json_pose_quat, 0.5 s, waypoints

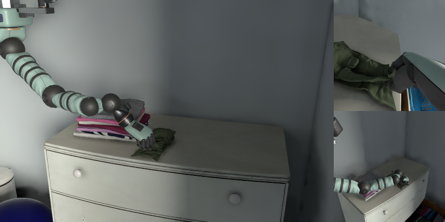R 728 -170 876, 5 25 -97, 99 -12 2, 0, tips 14 38 124, 21 57 125, 5 45 65, -12 42 58, -28 40 52. Base. Camera 1130 -1313 1447, -26 91 -32, 96 27 1
{"arm": {"position": [0.728, -0.170, 0.876], "rotation": [0.079, -0.742, -0.657, -0.102], "gripper": 0.000, "thumb": [0.014, 0.038, 0.124], "index": [0.021, 0.057, 0.125], "middle": [0.005, 0.045, 0.065], "ring": [-0.012, 0.042, 0.058], "little": [-0.028, 0.040, 0.052]}, "base": [0.000, 0.000, 0.000]}

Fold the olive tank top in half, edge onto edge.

{"arm": {"position": [0.727, -0.202, 0.887], "rotation": [0.061, -0.744, -0.660, -0.089], "thumb": [0.016, 0.043, 0.122], "index": [0.021, 0.052, 0.123]}}
